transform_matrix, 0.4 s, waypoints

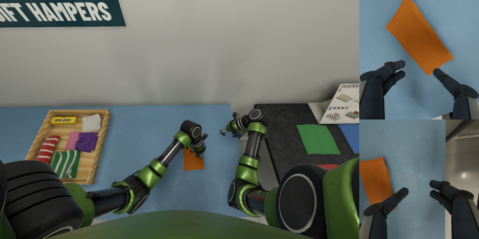R 464 -295 168, 9 0 -100, 0 -100 0, 41, tips 0 -30 146, 12 29 147, -12 29 147. L 370 -78 142, 11 10 -99, -71 -69 -15, 55, tips 0 37 146, 12 -35 147, -12 -35 147. Base. Head 0 60. Camera 100 -2 984, 49 0 -87, 0 -100 0
right matrix: 0.996 0.001 0.088 0.464 0.001 -1.000 -0.002 -0.295 0.088 0.002 -0.996 0.168; gripper: 0.041; thumb: 0.000 -0.030 0.146; index: 0.012 0.029 0.147; middle: -0.012 0.029 0.147
left matrix: 0.693 -0.712 0.114 0.370 -0.721 -0.686 0.102 -0.078 0.006 -0.153 -0.988 0.142; gripper: 0.055; thumb: 0.000 0.037 0.146; index: 0.012 -0.035 0.147; middle: -0.012 -0.035 0.147
base: 0.000 0.000 0.000
head: -0.001 1.052

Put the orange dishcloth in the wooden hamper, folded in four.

right gripper: 0.042; thumb: 0.000 -0.029 0.146
left matrix: 0.265 -0.955 0.129 0.401 -0.964 -0.263 0.036 -0.087 0.000 -0.134 -0.991 0.095; index: 0.012 -0.036 0.147; middle: -0.012 -0.036 0.147
head: -0.002 1.051
